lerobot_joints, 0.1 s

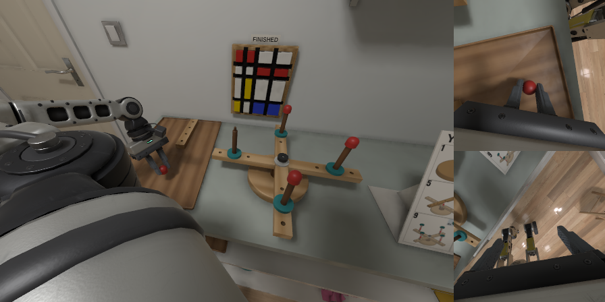R joints 115 49 -92 116 -68 98 -112, 362 -178 269, 0 0 -100, 0 -100 0, 110. L joints 86 126 -104 113 106 -73 85, 171 488 67, 8 -33 -94, -97 -24 0, 26. Torso joints 389. Base. Head 49 41. Camera 95 64 470, 49 57 -66, 76 -65 0
{"right_j1.pos": 114.8, "right_j2.pos": 49.5, "right_j3.pos": -91.8, "right_j4.pos": 116.3, "right_j5.pos": -67.9, "right_j6.pos": 97.9, "right_j7.pos": -111.8, "right_grip.pos": 100, "left_j1.pos": 85.5, "left_j2.pos": 126.0, "left_j3.pos": -104.1, "left_j4.pos": 112.5, "left_j5.pos": 106.3, "left_j6.pos": -73.3, "left_j7.pos": 84.6, "left_grip.pos": 24, "t1.pos": 389.3, "forward.pos": 0.0, "left.pos": 0.0, "turn_left.pos": 0.0, "pan.pos": 49.2, "tilt.pos": 41.3}

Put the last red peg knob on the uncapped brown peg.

{"right_j1.pos": 114.6, "right_j2.pos": 49.5, "right_j3.pos": -91.9, "right_j4.pos": 116.5, "right_j5.pos": -68.1, "right_j6.pos": 97.7, "right_j7.pos": -111.8, "right_grip.pos": 100, "left_j1.pos": 86.5, "left_j2.pos": 122.9, "left_j3.pos": -96.7, "left_j4.pos": 115.1, "left_j5.pos": 108.0, "left_j6.pos": -78.9, "left_j7.pos": 92.3, "left_grip.pos": 0, "t1.pos": 391.3, "forward.pos": 0.0, "left.pos": 0.0, "turn_left.pos": 0.0, "pan.pos": 49.2, "tilt.pos": 41.3}
